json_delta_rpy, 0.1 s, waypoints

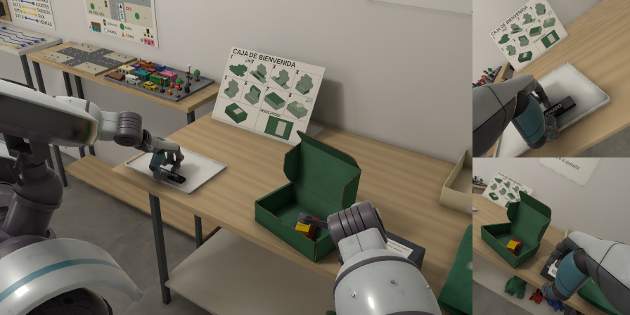R 711 -209 166, 16 19 -97, 93 30 21, 49, tips 21 23 153, 29 93 155, 5 93 155. L 674 513 9, 2 0 -100, -97 -23 -2, 9, tips 24 -38 133, 26 -79 134, 9 -56 78. Base. Camera 8 -675 898, 54 66 -52, 77 -63 -1

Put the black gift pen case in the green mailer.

{"right": {"position": {"x": 0.4, "y": 0.1, "z": -0.2}, "rotation": {"roll": 0.6, "pitch": 0.4, "yaw": -0.3}, "thumb": {"thumb_x": 0.2, "thumb_y": -0.2, "thumb_z": 0.2}, "index": {"index_x": 0.1, "index_y": -0.6, "index_z": -0.9}, "middle": {"middle_x": 0.0, "middle_y": -0.2, "middle_z": -0.4}}, "left": {"position": {"x": 0.0, "y": 0.0, "z": 0.5}, "rotation": {"roll": -0.1, "pitch": 0.3, "yaw": -0.1}, "grip": 0.00, "thumb": {"thumb_x": 0.2, "thumb_y": -6.5, "thumb_z": -2.6}, "index": {"index_x": 1.1, "index_y": 6.0, "index_z": -2.6}, "middle": {"middle_x": 0.0, "middle_y": 0.5, "middle_z": 0.5}}, "base": {"forward": 0.0, "left": -0.1, "turn_left": 0.0}}
